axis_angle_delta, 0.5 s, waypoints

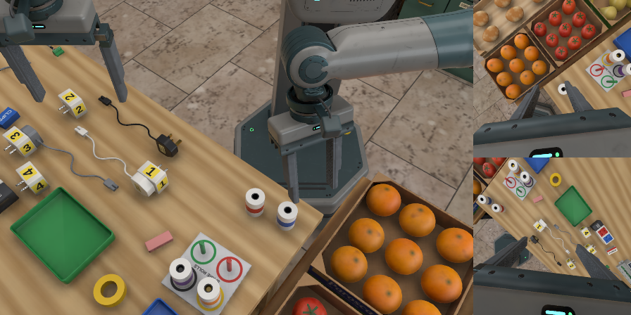R 526 -518 297, 0 0 -100, 0 -100 0, 128. L 622 -119 153, 27 15 -95, 38 -93 -4, 66. Camera 988 -252 788, -56 -1 -83, -1 100 0

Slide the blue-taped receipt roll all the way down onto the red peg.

right position: 0.0 0.0 -0.1; rotation: -0.23 -0.94 -0.25 0.1
left position: -0.1 -3.5 -6.0; rotation: 0.16 -0.63 0.76 12.8
